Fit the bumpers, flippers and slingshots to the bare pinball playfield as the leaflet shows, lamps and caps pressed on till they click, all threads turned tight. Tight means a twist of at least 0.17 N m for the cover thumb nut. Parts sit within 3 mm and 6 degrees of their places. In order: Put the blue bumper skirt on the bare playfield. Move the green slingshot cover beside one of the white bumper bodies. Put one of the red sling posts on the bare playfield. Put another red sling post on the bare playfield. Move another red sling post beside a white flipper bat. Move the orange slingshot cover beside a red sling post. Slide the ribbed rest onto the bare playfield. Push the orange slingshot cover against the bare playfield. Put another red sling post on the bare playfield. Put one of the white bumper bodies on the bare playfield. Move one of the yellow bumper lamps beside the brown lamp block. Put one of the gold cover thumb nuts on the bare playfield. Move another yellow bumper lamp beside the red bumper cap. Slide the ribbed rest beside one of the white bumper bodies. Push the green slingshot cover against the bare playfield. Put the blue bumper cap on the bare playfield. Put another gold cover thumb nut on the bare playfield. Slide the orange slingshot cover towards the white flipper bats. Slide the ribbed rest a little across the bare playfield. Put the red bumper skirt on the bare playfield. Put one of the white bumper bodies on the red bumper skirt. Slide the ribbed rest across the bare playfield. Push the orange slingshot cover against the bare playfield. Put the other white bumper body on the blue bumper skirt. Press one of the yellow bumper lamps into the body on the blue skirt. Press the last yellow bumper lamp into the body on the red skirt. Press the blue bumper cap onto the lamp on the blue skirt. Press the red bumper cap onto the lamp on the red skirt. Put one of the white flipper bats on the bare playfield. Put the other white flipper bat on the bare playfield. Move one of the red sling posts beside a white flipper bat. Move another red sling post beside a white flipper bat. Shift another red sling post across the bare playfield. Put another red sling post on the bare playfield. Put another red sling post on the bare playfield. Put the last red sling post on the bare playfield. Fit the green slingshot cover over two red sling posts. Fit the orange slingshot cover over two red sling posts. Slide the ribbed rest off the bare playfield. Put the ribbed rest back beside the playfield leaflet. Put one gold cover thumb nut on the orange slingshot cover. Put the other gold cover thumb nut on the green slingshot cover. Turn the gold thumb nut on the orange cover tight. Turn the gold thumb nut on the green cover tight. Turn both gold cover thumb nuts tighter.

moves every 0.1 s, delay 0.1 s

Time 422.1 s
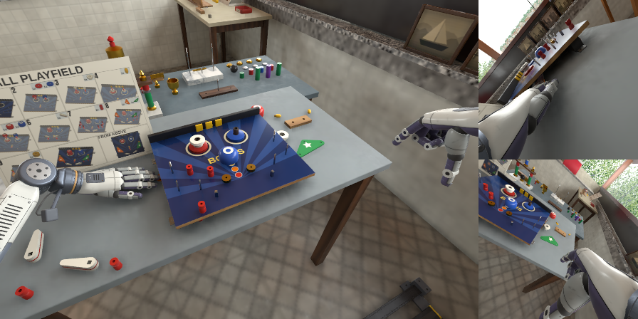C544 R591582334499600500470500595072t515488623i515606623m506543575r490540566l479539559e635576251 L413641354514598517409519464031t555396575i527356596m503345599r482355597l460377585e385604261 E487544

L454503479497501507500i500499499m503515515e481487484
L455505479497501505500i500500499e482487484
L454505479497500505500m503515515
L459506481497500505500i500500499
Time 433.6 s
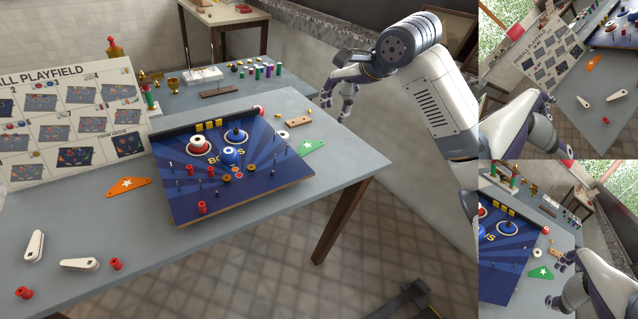C544 R559582384500600499478501598053t515512625i524581625m506581625r490540567l478539560e605581308 L374582287500600500510500401073t515513623i515394624m506457575r490460566l478461559e367581197 E487544

R468502548501503500500
R468505548501504500500
R471514545501503500500
R473525541501503500500e462503516
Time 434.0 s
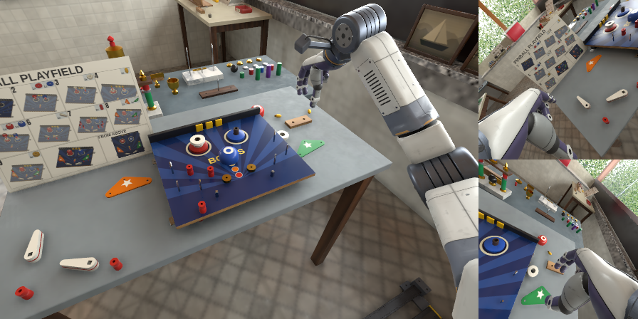C544 R547584403500600499482501598054t515512625i524581625m506581625r490540567l479539560e589578320 L374582287500600500510500401073t515513623i515394624m506457575r490460566l478461559e367581197 E487544

R479538532
R485548523
R493554513
R497555506
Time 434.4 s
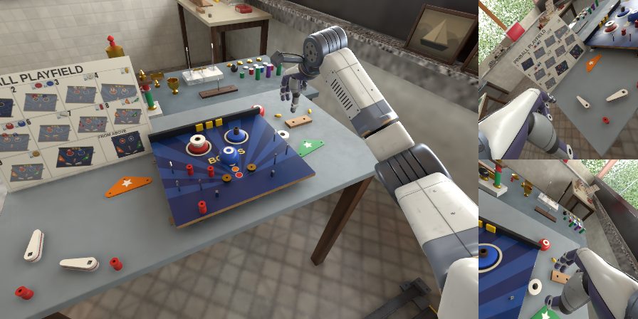C544 R540603413500600500484500599054t515512625i524581625m506581625r490540567l479539560e580583322 L374582287500600500510500401073t515513623i515394624m506457575r490460566l478461559e367581197 E487544

R500545502
R500532500
R500517500
R500507500
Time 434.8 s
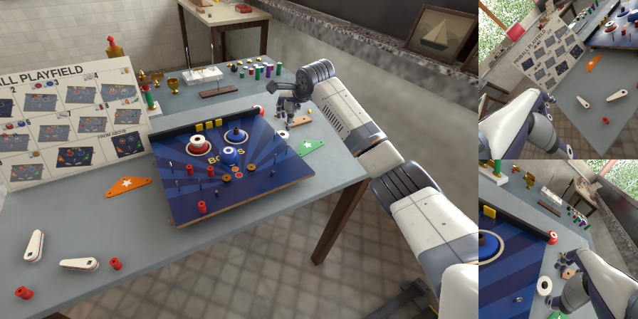C544 R540614413500600500484500599054t515512625i524581625m506581625r490540567l479539560e580590319 L374582287500600500510500401073t515513623i515394624m506457575r490460566l478461559e367581197 E487544

hold
hold
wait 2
R500507500
R501515501
